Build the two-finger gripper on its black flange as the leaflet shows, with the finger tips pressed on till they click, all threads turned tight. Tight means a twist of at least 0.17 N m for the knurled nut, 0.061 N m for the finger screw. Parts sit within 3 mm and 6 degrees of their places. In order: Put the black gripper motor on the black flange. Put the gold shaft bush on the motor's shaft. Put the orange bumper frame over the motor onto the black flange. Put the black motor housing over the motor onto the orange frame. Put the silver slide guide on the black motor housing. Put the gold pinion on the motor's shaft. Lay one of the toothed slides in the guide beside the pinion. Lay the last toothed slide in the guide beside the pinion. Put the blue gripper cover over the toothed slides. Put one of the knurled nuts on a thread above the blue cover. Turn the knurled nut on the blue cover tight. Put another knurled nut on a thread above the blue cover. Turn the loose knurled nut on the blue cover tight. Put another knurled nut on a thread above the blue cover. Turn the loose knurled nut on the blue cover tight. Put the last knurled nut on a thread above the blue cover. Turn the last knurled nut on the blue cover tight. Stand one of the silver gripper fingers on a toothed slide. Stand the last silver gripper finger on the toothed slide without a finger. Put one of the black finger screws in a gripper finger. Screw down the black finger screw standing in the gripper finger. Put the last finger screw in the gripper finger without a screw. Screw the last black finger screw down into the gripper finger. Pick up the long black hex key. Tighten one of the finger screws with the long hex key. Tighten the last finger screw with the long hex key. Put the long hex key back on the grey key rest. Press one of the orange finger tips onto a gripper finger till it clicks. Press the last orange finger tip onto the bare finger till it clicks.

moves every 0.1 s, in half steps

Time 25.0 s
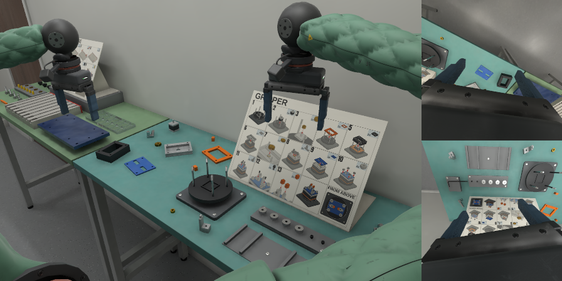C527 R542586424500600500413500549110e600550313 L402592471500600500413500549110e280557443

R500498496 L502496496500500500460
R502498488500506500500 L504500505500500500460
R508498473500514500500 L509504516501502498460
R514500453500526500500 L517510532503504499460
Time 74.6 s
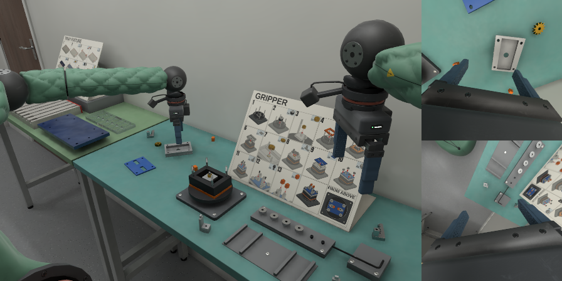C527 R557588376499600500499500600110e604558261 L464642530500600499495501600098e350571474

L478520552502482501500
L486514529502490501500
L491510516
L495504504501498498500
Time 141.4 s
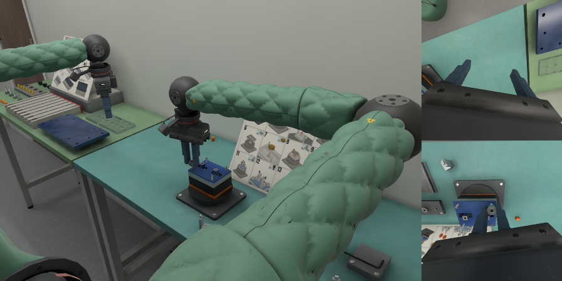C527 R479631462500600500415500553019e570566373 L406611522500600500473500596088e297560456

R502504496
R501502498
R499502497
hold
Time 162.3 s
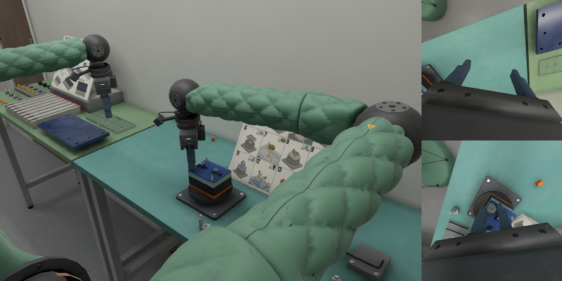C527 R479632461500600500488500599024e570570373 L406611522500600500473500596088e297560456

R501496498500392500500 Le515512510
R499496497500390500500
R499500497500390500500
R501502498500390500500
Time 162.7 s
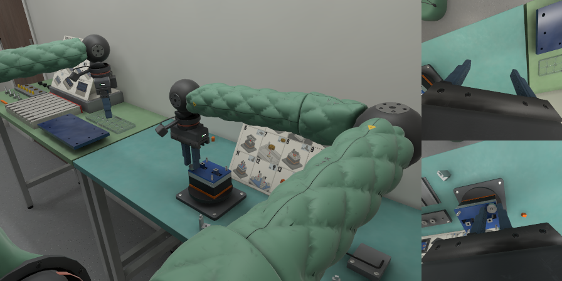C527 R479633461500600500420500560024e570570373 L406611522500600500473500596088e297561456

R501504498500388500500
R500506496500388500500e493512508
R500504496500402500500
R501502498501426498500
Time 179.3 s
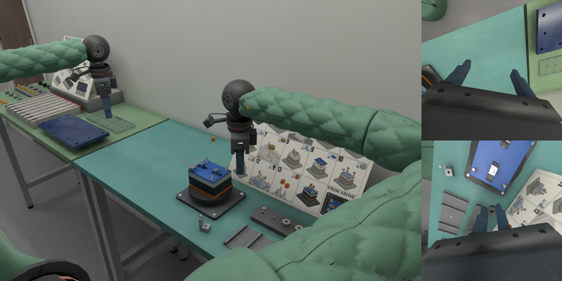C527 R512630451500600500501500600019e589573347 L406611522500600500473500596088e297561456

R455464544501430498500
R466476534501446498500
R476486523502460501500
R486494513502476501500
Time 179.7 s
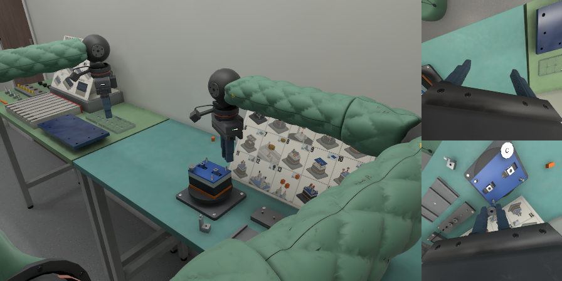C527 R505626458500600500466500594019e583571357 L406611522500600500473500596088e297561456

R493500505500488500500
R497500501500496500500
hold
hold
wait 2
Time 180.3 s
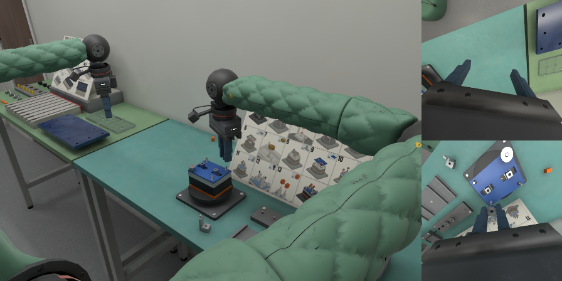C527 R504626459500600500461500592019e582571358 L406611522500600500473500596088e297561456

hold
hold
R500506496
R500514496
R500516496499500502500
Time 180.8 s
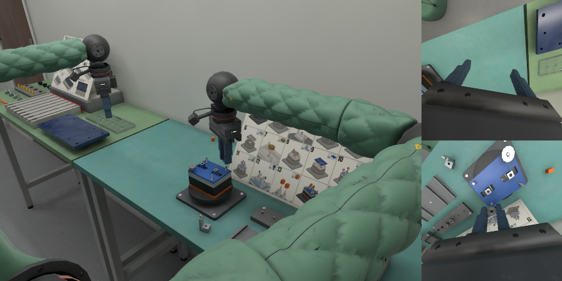C527 R504628459500600500461500592019e582572358 L406611522500600500473500596088e297561456

R500514496
R500512496
R501506498
R501504498
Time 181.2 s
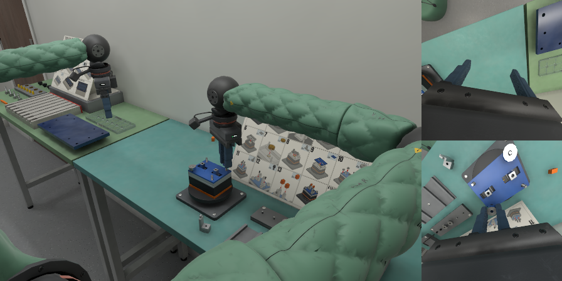C527 R504631458499600500461500592019e582574358 L406611522500600500473500596088e297561456

R499504497
hold
R502498496
hold
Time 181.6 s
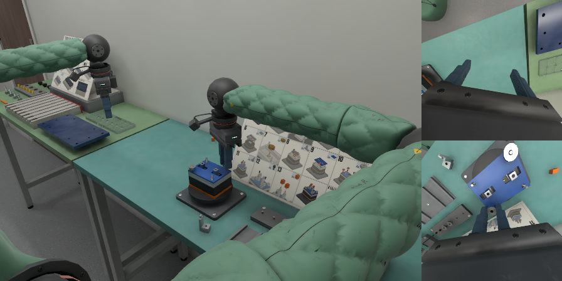C527 R504632458500600500461500592019e582574358 L406611522500600500473500596088e297561456

hold
R499500497
R499504497
R501506498
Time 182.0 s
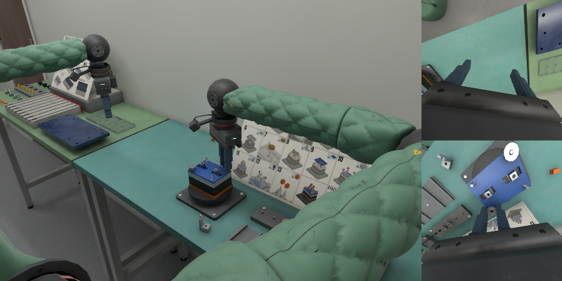C527 R504633458500600500461500592019e582575358 L406611522500600500473500596088e297561456

R501506498
hold
hold
R501498498500540500500e494502511
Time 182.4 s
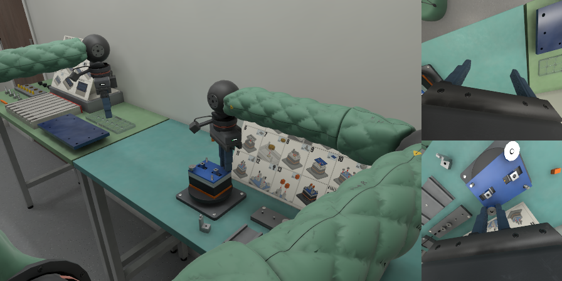C527 R504634458500600500464500593019e582575358 L406611522500600500473500596088e297561456

R501498498500580500500
R501498498500598500500
R501498498500604500500
R501498498500606500500e492502510 Le512504507
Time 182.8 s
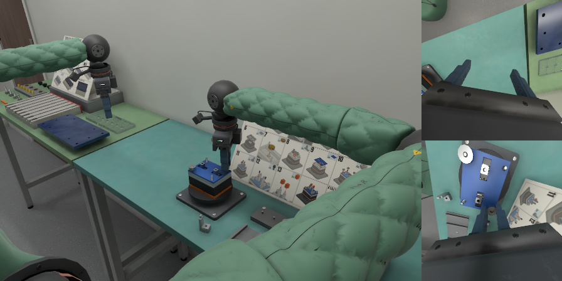C527 R504634459499600500538500593019e582575358 L406611522500600500473500596088e297560456

R501498498500610500500
R501498498500606500500
R503498499500608500500
R503498499500606500500
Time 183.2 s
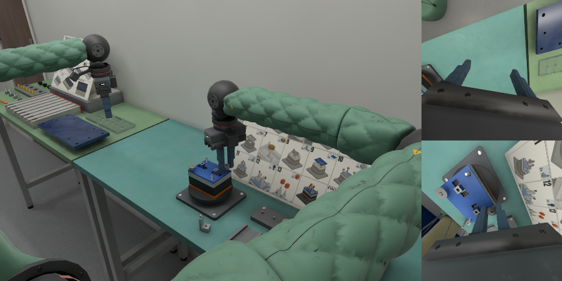C527 R504634459500600500589500546019e582575358 L406611522500600500473500596088e297560456

R503498499500608500500e491504513
R504498497500608500500
R504498497500608500500
R504498497498610499500e494504511
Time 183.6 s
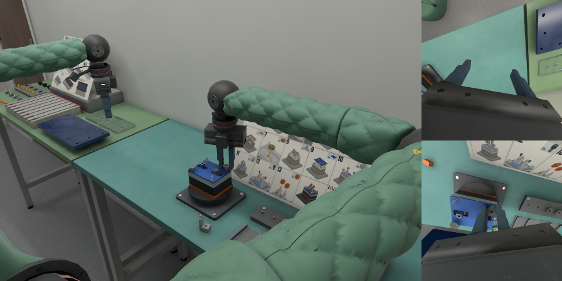C527 R504634459500600500595500468019e582575358 L406611522500600500473500596088e297560456

R502498496500608500500 Le514506508
R502498496500606500500e494504511
R502498496500608500500 Le515514510
R502498496500608500500
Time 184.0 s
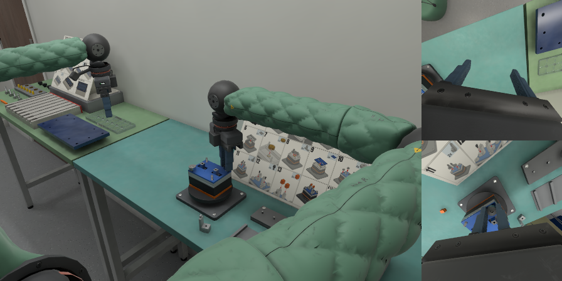C527 R504634459500600500543500410019e582574358 L406610522500600500473500596088e297560456

R502498496498610499500e492504510
R502498496500610500500
R502498496500596500500
R502498496498578499500
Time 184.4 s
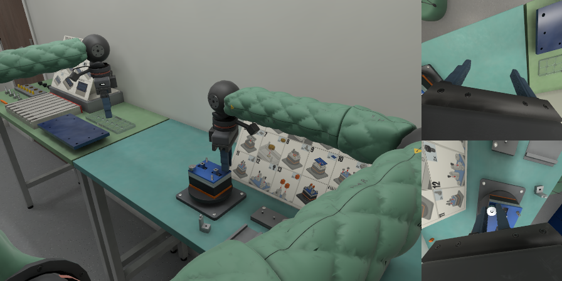C527 R504634458500600500460500408019e582574358 L406611522500600500473500596088e297562456

R502498496500550500500
R502498496500522500500
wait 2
R502498496500500500510
R502498496500500500505
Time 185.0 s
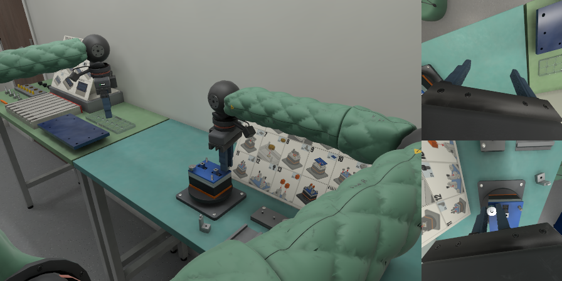C527 R504634458500600500446500416019e582574358 L406611522500600500473500596088e297562456

hold
hold
hold
hold
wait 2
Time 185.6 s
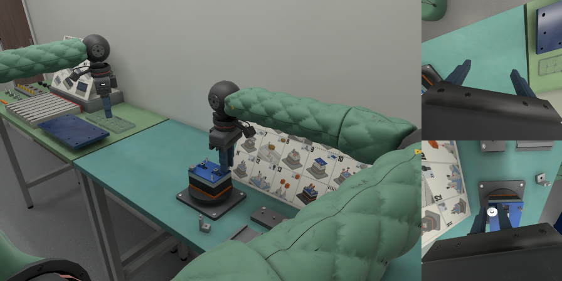C527 R505634458500600500446500416024e582574358 L406611522500600500473500596088e297562456

R499496497500496500500
R498492499500466500500
R498490499500432500500
R499488497500408500500e491494513
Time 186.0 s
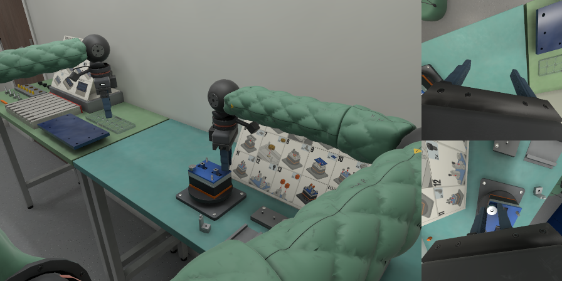C527 R504633458500600500469499405024e582574358 L406611522500600500473500596088e297562456

R499488497500396500500
R501490498502390501500
R502496496502388501500
R502498496500388500500
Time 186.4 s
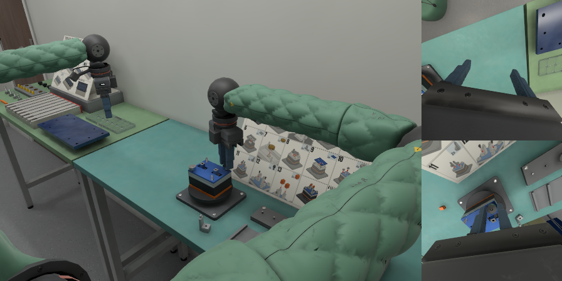C527 R504632458500600500556500417024e582573358 L406611522500600500473500596088e297562456

R499498497500390500500
R499496497502390501500e494506511
R501496498502390501500
R501496498502390501500
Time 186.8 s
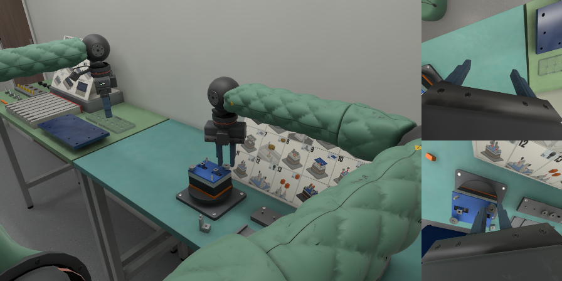C527 R504632459500600500599500486024e582573358 L406611522500600500473500596088e297560456

R500502496500390500500
R500496496500390500500
R499496497500390500500
R501498498500388500500e495504509
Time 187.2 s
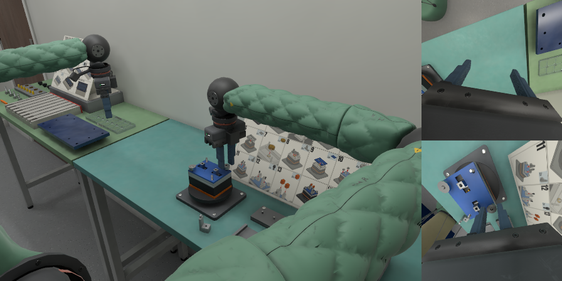C527 R504632459500600500577500563024e582574358 L406611522500600500473500596088e297561456

R502498496502390501500
R500496496502390501500
R499496497500390500500
R501498498500392500500
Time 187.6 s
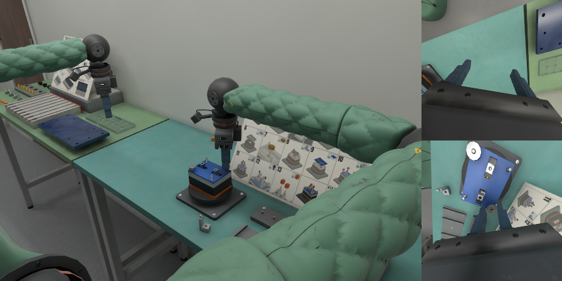C527 R504632459500600500505500600024e582574358 L406611522500600500473500596088e297561456

R501498498500390500500
R502498496500390500500e495504509
R500498496500390500500
R500500496500392500500
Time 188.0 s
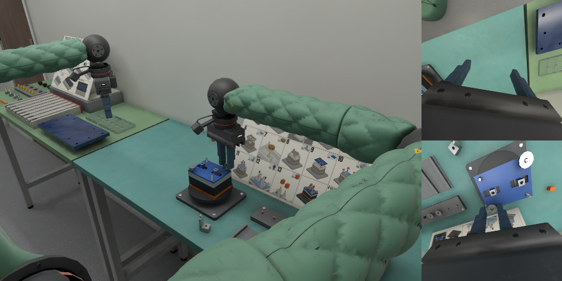C527 R504632458500600500430500571024e582574358 L406611522500600500473500596088e297561456

R499502497500392500500
R501506498500390500500
R501506498500390500500
R502504496500412500500e494506511
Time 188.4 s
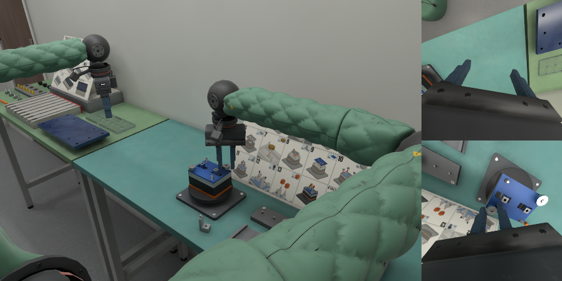C527 R504634458500600500400500500024e582576359 L406611522500600500473500596088e297561456

R500500496500436500476
R499496497500466500500
hold
hold
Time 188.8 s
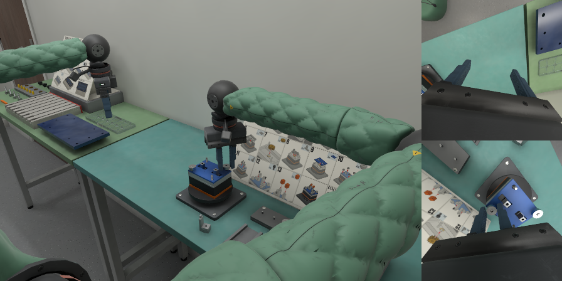C527 R504634458500600499402500478024e582575359 L406611522500600500473500596088e297562456

hold
hold
hold
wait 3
R502498496502536501500
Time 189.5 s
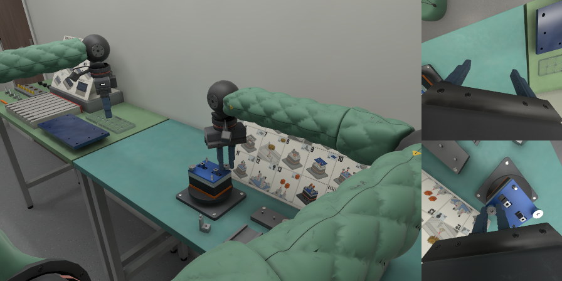C527 R504634458500600499402500479019e582575359 L406611522500600500473500596088e297562456

R502498496500576500500
R502498496500598500500
R501498498500606500500e495502509
R501498498500610500500
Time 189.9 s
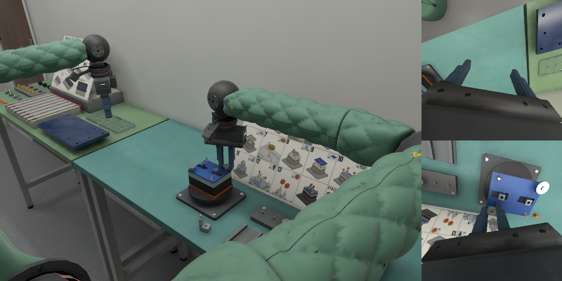C527 R504634458500600499410500543019e582575358 L406611522500600500473500596088e297562456

R501498498500610500500
R502498496500612500500
R502498496500612500500
R502498496500610500500e494502511
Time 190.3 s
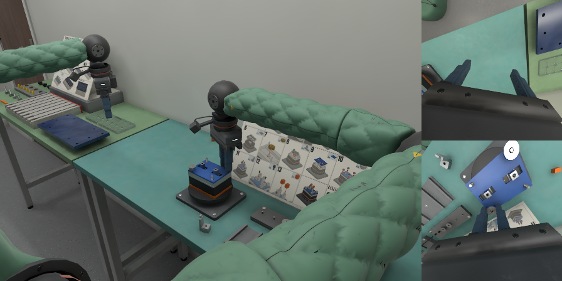C527 R504634458499600500471500596019e582576358 L406611522500600500473500596088e297562456

R502498496500610500500
R502498496500610500500
R502498496500612500500
R502498496498610499500
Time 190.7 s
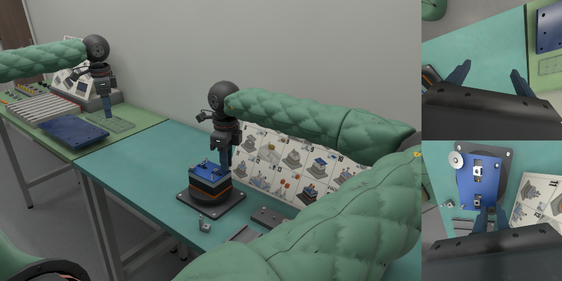C527 R504634459499600500552500586019e582576358 L406611522500600500473500596088e297562456

R502498496498610499500e493502512
R502498496500612500500
R502498496500612500500
R502498496498610499500
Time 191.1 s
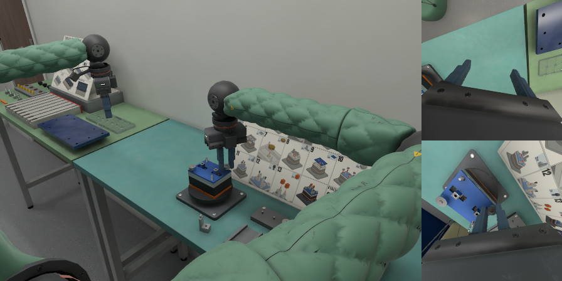C527 R504634459499600500598500521019e582576358 L406611522500600500473500596088e297562456

R502498496498612499500
R502498496500614500500e493502512
R502498496500610500500
R502498496498612499500
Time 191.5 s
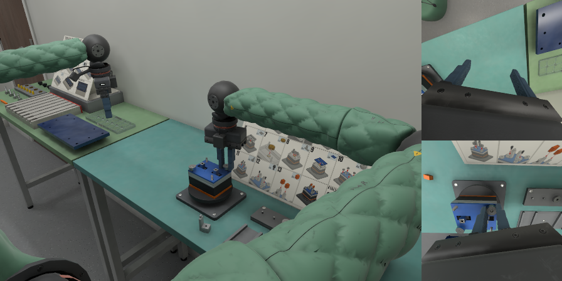C527 R504634459500600500581500441019e582575358 L406611522500600500473500596088e297562456

R502498496498612499500
R502498496500610500500
R502498496500612500500e493502512
R502498496498610499500
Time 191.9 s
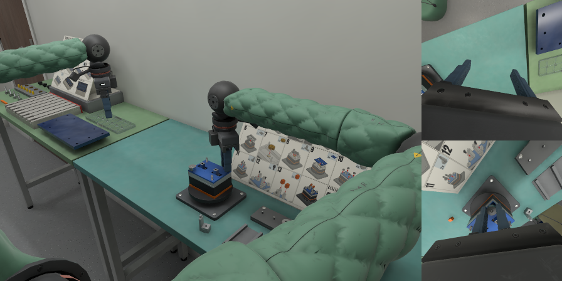C527 R504634458500600500511500401019e582576358 L406611522500600500473500596088e297562456

R502498496498608499500
R502498496498586499500
R502498496500558500500
R502498496500530500500
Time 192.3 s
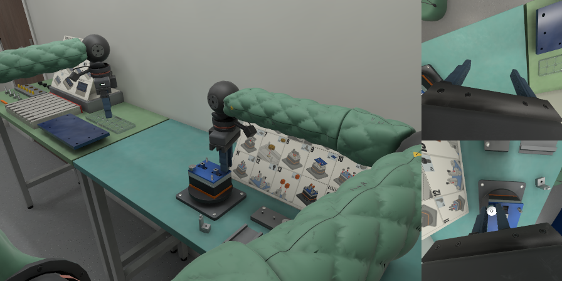C527 R504634458500600500449500414019e582576358 L406611522500600500473500596088e297562456

hold
hold
R501498498500500500510
R502498496500500500505
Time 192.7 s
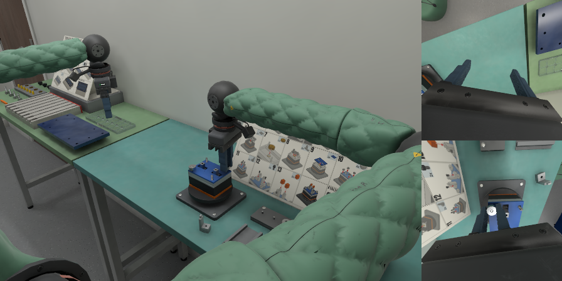C527 R504634458500600500445500416019e582576358 L406611522500600500473500596088e297562456

hold
hold
R498496499500492500500
R499492497500462500500
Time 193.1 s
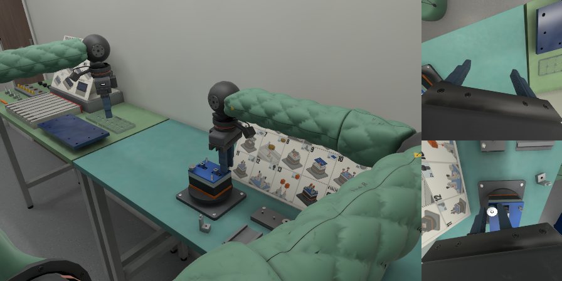C527 R504634458500600500447500415024e582576358 L406611522500600500473500596088e297562456

R499488497500430500500
R502488496500406500500e494498511
R502490496500396500500e491496511
R499492497500392500500
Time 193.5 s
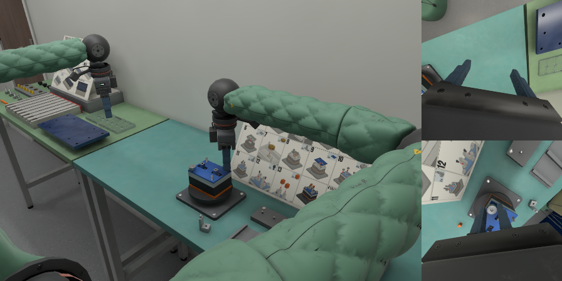C527 R504633458500600500500500400024e582574358 L406611522500600500473500596088e297562456

R499496497500390500500
R501496498502390501500
R502496496502390501500
R500496496500390500500
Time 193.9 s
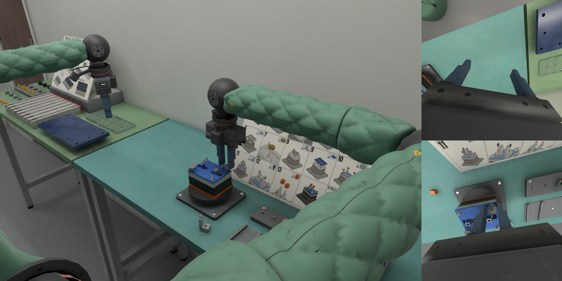C527 R504632459500600500579500439024e582575358 L406611522500600500473500596088e297562456

R499498497500388500500e494504511
R499498497500388500500
R501496498502388501500
R502498496502390501500
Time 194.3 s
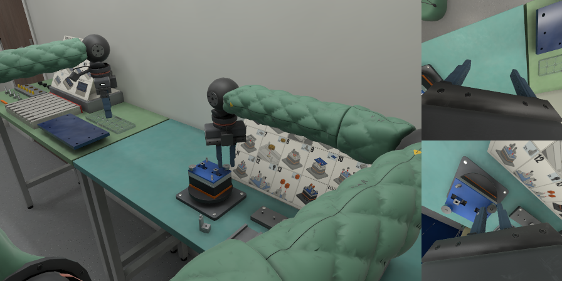C527 R504632459500600500598500518024e582575358 L406611522500600500473500596088e297562456

R502498496500390500500
R500498496500390500500e494502511
R499496497500392500500
R501496498500390500500
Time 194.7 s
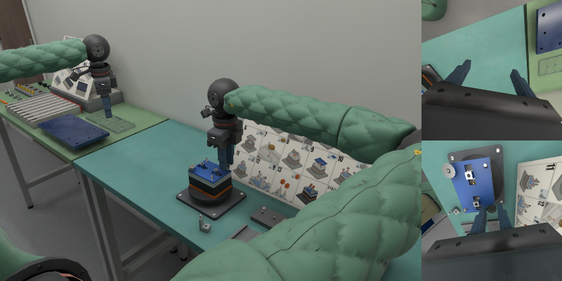C527 R504632458500600500554500584024e582575358 L406611522500600500473500596088e297562456

R501498498500388500500
R502498496502390501500
R500496496502388501500
R499496497500390500500e494502511
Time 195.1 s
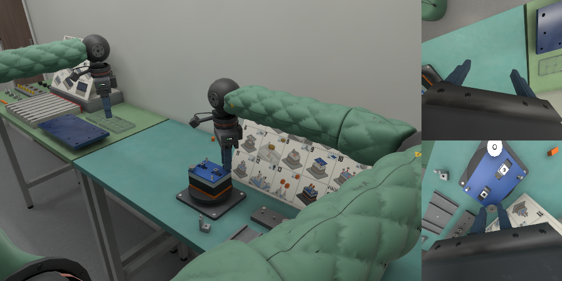C527 R504632458500600500474500597024e582576358 L406611522500600500473500596088e297562456

R499498497500388500500
R501500498500390500500
R502504496500388500500
R502506496500390500500
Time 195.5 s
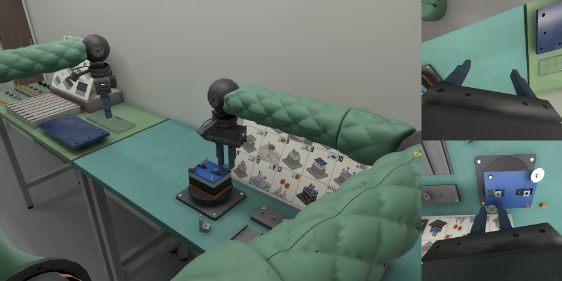C527 R504633458500600500411500546024e582576358 L406611522500600500473500596088e297562456

R501506498500394500500e493504512
R499502497500414500500
R499498497500440500476
R499498497500468500500
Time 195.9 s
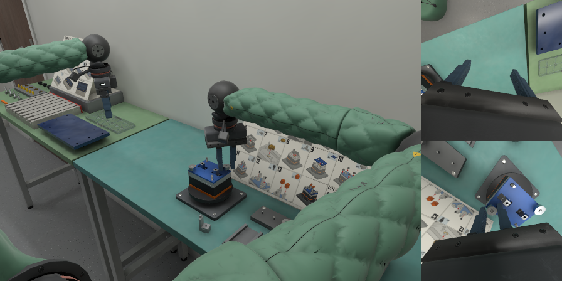C527 R504634458500600499401500483024e582576358 L406611522500600500473500596088e297562456

hold
R502498496
hold
hold
R502498496500538500500
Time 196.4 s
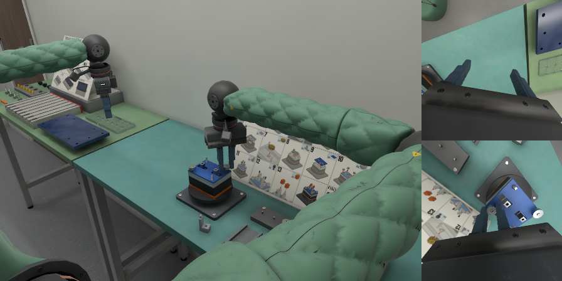C527 R504634459500600499402500479019e582576359 L406611522500600500473500596088e297562456

R502498496500576500500
R502498496500598500500
R502498496500606500500
R502498496500608500500
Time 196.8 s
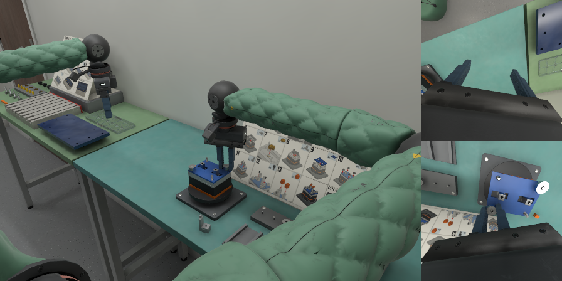C527 R504634459499600500410500544019e582577358 L406611522500600500473500596088e297562456

R502498496500610500500e494500511
R502498496500610500500 Le514496508
R502498496500612500500
R502498496500610500500
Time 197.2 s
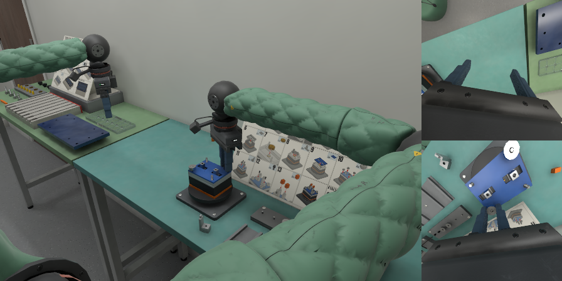C527 R504634458499600500471500596019e582575358 L406611522500600500473500596088e297561456

R502498496498612499500
R501498498498612499500
R501498498500608500500
R501498498500610500500
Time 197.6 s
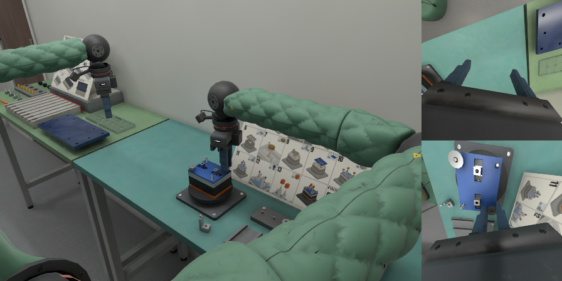C527 R504634458500600500542500591019e582576358 L406611522500600500473500596088e297561456

R502498496500612500500
R502498496500610500500e494502511
R502498496500612500500
R501498498500610500500
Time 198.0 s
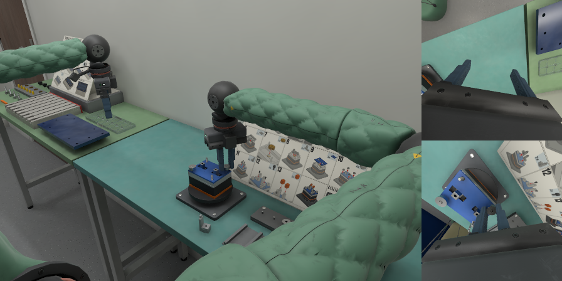C527 R504634458500600500598500520019e582576358 L406611522500600500473500596088e297562456

R501498498500610500500
R501498498500612500500
R502498496500612500500
R502498496500610500500e494502511
